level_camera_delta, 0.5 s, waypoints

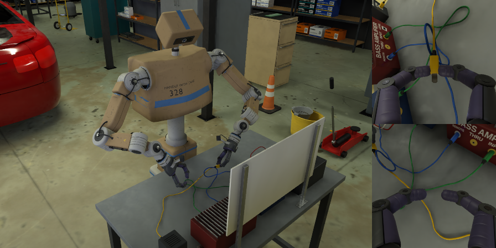R 0 936 1180, 64 77 5, -20 22 -96, 21, tips 0 -19 130, 0 19 130. L 159 965 1325, -49 68 -55, -25 50 83, 8, tips 0 13 129, 0 -11 130. Base. Camera 1054, 0 48 88, 100 1 0

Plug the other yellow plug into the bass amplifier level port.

R603482540550500490501i500500500 L499487424467540489492t500493497i500512493 B500500500
